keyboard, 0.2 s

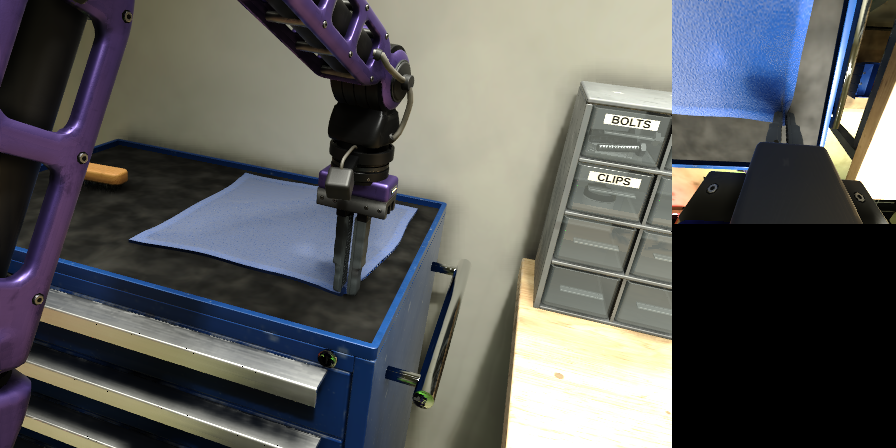R 41 329 585, -1 100 1, 93 1 -38, 6. Camera 1304, 3 40 92, 100 -8 0

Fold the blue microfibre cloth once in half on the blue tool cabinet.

> a3 w1 z2
